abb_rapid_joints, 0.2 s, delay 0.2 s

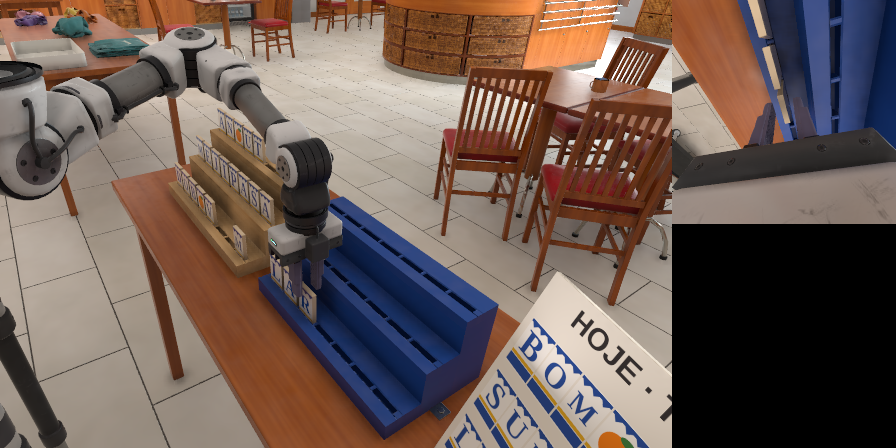R joints -33 101 99 126 87 76 -1, 584 -186 95, 0 0 -100, 100 -1 0, 26. Torso joints 660. Base. Camera 269 -709 592, 49 69 -52, 82 -57 2
MoveAbsJ [-33.2,100.9,99.3,125.9,86.7,76.0,-1.0], vmax, fine, tool0;
g_MoveTo 26.3;
Set_torso [660.1];
Set_base [0.0,0.0,0.0];

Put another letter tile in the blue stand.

MoveAbsJ [-46.2,104.5,90.5,128.3,78.9,80.6,9.3], vmax, fine, tool0;
